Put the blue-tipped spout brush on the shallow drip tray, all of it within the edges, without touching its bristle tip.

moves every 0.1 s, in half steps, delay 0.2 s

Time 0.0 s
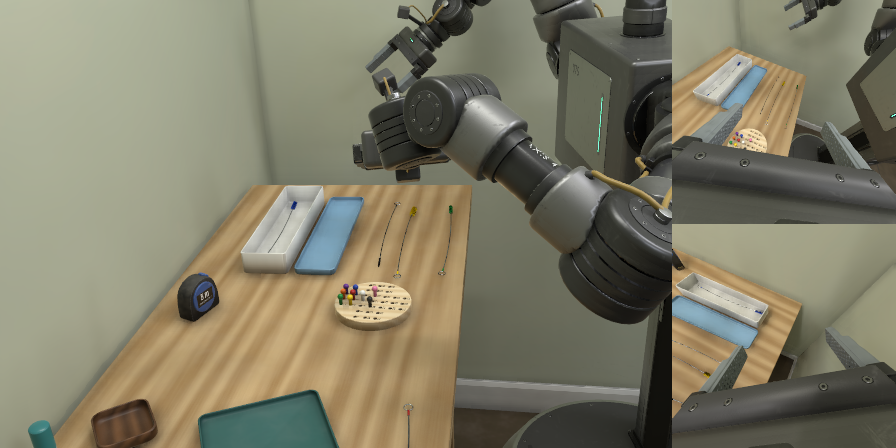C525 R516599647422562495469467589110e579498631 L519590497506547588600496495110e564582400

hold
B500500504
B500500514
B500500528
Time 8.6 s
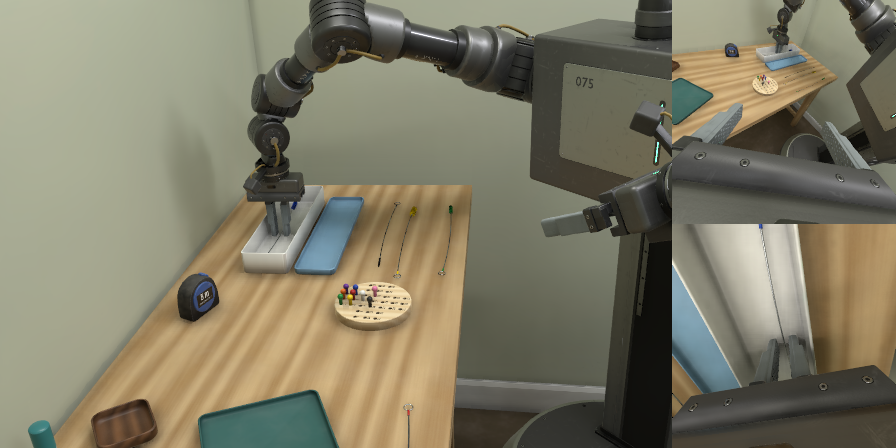C525 R459660587500600500402500519012e498550558 L566590441455547576585496553110e658582386

R500500500500500500497
hold
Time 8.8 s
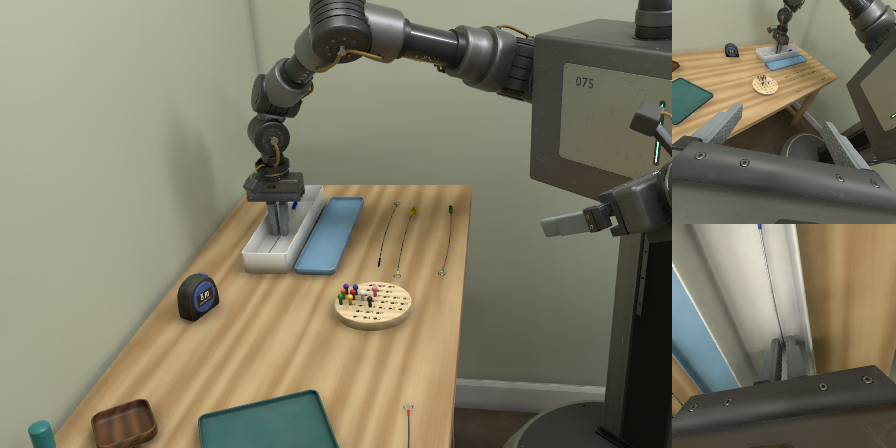C525 R459660587500600500402500519008e498550558 L566590441455547576585496553110e658582386

hold
hold
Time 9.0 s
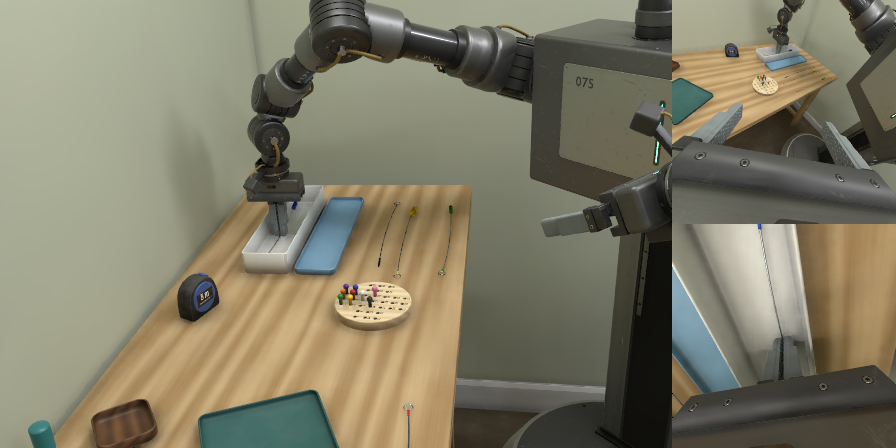C525 R459660587500600500402500519002e498550558 L566590441455547576585496553110e658582386

hold
R500478500
R500454500
R500422500
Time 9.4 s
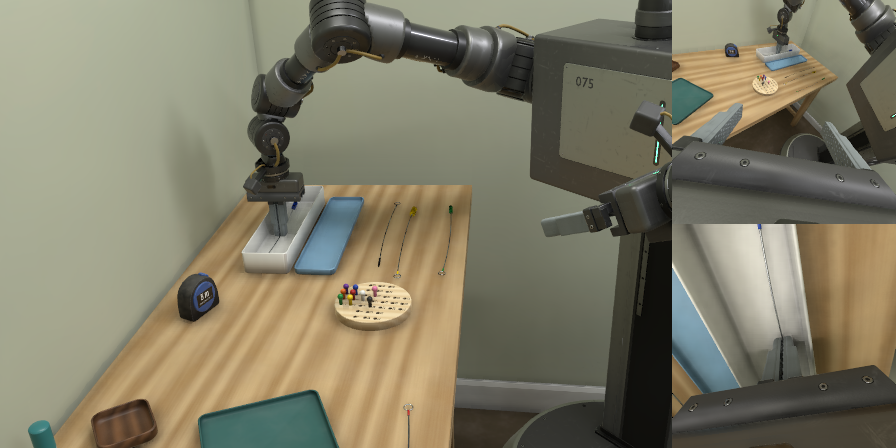C525 R459660587500600500402500519002e498550558 L566590441455547576585496553110e658582386

R502408500
R500410500
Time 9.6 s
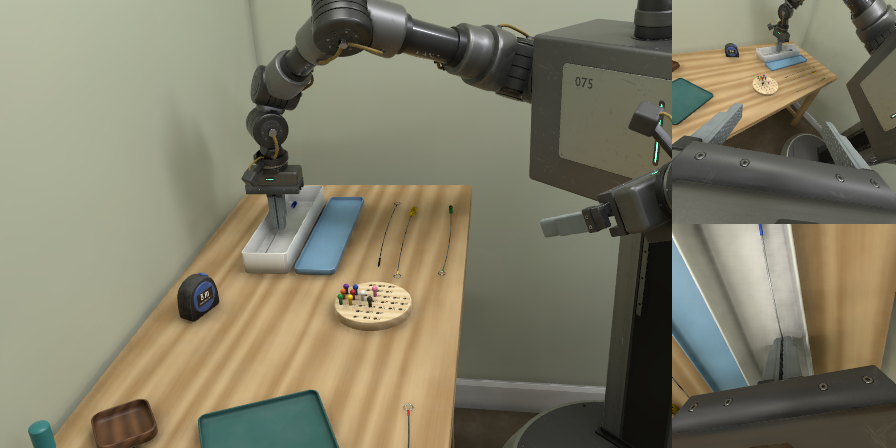C525 R459654587500600500402500520002e500547557 L566590441455547576585496553110e658582386

R500430500
R500460500
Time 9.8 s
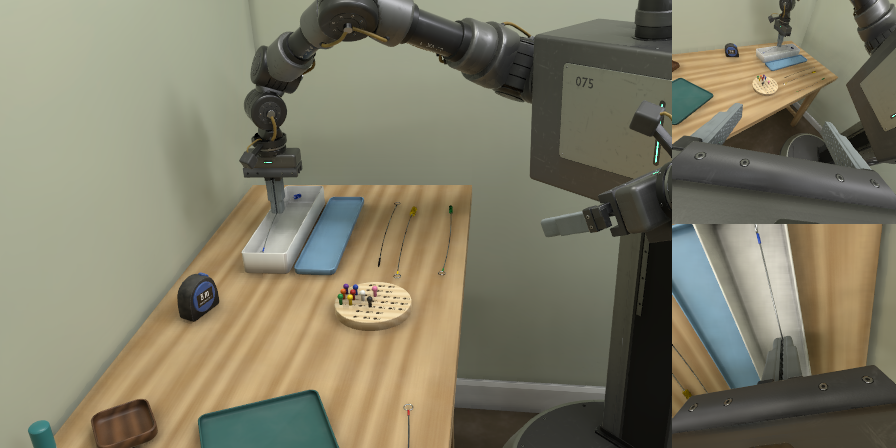C525 R459644587500600500402500519002e503541557 L566590441455547576585496553110e658582386

hold
hold
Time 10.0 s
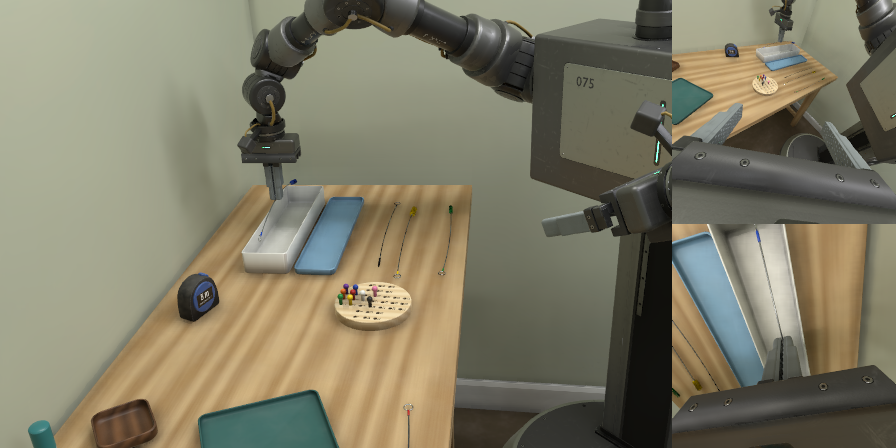C525 R459638587500600500402500520002e505536557 L566590441455547576585496553110e658582386

hold
R518500498e510490495
